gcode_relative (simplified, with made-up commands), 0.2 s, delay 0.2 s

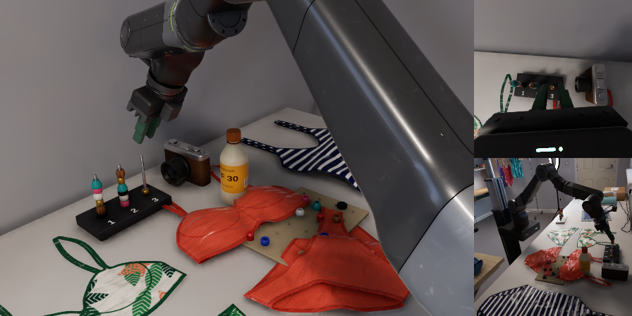R 847 -94 169, 47 16 -87, 33 -94 0, 22. Base. Camera 77 274 526, 70 -55 -45, -62 -78 -1

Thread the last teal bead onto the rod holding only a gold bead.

G91 G1 X-31.6 Y-32.3 Z10.1 A0.0 B0.0 C0.0 S28.5
